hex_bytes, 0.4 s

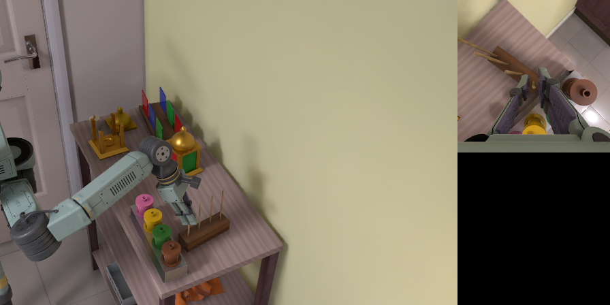R -20 1157 1081, 40 91 -8, -27 4 -96, 16. Base. Camera 1288, 5 64 76, 100 -8 0

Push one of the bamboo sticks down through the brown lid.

7FB800806800800800FFF800800800
